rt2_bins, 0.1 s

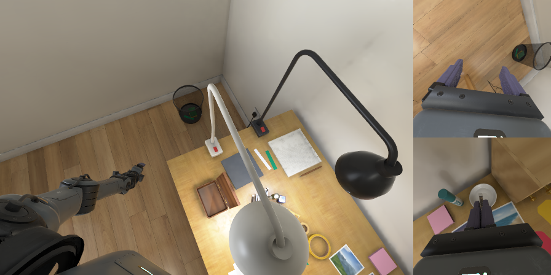R 237 -769 844, 33 -58 -74, -88 -48 -1, 7. L 218 475 548, 30 26 -92, 95 5 32, 84. Base. Camera 209 26 1667, 32 17 -93, 47 -88 0

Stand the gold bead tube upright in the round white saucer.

0 131 122 119 128 128 128 254 128 128 128 128 128 128 28 128 128 128
